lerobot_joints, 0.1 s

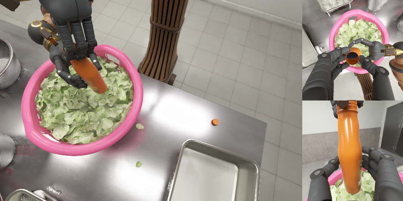R joints 49 -3 49 85 -70 9, 777 18 485, 31 95 0, 95 -31 0, 48, tips 0 -37 145, 23 29 147, 0 29 147, -23 29 147. L joints 80 -17 44 0 -106 81, 773 21 599, 30 -14 -94, -43 -90 0, 29, tips 0 23 146, 23 -15 146, 0 -23 147, -23 -15 145. Torso joints 945. Camera 925 277 888, -34 -12 -93, -39 92 3
{"right_j1.pos": 49.0, "right_j2.pos": -3.2, "right_j3.pos": 49.3, "right_j4.pos": 85.0, "right_j5.pos": -69.8, "right_j6.pos": 8.9, "right_grip.pos": 38, "right_thumb_x.pos": 0.0, "right_thumb_y.pos": -36.9, "right_thumb_z.pos": 145.1, "right_index_x.pos": 23.0, "right_index_y.pos": 29.0, "right_index_z.pos": 146.6, "right_middle_x.pos": 0.0, "right_middle_y.pos": 28.9, "right_middle_z.pos": 146.6, "right_ring_x.pos": -23.0, "right_ring_y.pos": 28.8, "right_ring_z.pos": 146.6, "left_j1.pos": 80.2, "left_j2.pos": -17.0, "left_j3.pos": 44.4, "left_j4.pos": 0.1, "left_j5.pos": -105.5, "left_j6.pos": 80.9, "left_grip.pos": 23, "left_thumb_x.pos": 0.0, "left_thumb_y.pos": 23.0, "left_thumb_z.pos": 145.7, "left_index_x.pos": 23.0, "left_index_y.pos": -14.8, "left_index_z.pos": 145.6, "left_middle_x.pos": 0.0, "left_middle_y.pos": -23.4, "left_middle_z.pos": 147.4, "left_ring_x.pos": -23.0, "left_ring_y.pos": -14.9, "left_ring_z.pos": 145.2, "t1.pos": 945.0}

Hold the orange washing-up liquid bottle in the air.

{"right_j1.pos": 48.9, "right_j2.pos": -3.2, "right_j3.pos": 49.6, "right_j4.pos": 84.9, "right_j5.pos": -69.8, "right_j6.pos": 9.0, "right_grip.pos": 24, "right_thumb_x.pos": 0.0, "right_thumb_y.pos": -31.9, "right_thumb_z.pos": 145.1, "right_index_x.pos": 23.0, "right_index_y.pos": 24.0, "right_index_z.pos": 146.6, "right_middle_x.pos": 0.0, "right_middle_y.pos": 23.9, "right_middle_z.pos": 146.6, "right_ring_x.pos": -23.0, "right_ring_y.pos": 23.8, "right_ring_z.pos": 146.6, "left_j1.pos": 80.1, "left_j2.pos": -17.0, "left_j3.pos": 44.7, "left_j4.pos": 0.1, "left_j5.pos": -105.7, "left_j6.pos": 80.9, "left_grip.pos": 11, "left_thumb_x.pos": 0.0, "left_thumb_y.pos": 16.8, "left_thumb_z.pos": 143.7, "left_index_x.pos": 23.0, "left_index_y.pos": -14.4, "left_index_z.pos": 145.5, "left_middle_x.pos": 0.0, "left_middle_y.pos": -12.6, "left_middle_z.pos": 144.4, "left_ring_x.pos": -23.0, "left_ring_y.pos": -15.0, "left_ring_z.pos": 145.2, "t1.pos": 945.1}
